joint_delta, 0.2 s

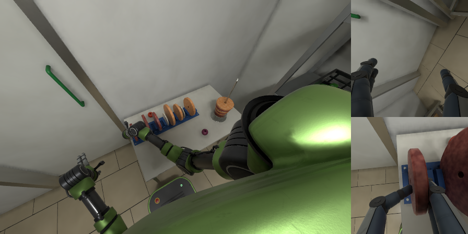R joints -28 14 82 26 -55 100, 608 67 113, 50 -3 -87, -1 -100 3, 15, tips 0 0 138, 12 31 157, -12 33 158. L joints 16 -13 124 0 -100 0, 478 336 182, 74 22 -64, -61 -18 -77, 126, tips 0 75 145, 12 -74 147, -12 -74 147. Torso joints 648. Base. Head -29 56. Camera 96 -32 922, 49 -27 -83, -48 -88 0

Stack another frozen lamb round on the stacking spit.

R493499522481482523485t500520484i500495500m500492500 L500499500500500500500 B500500500
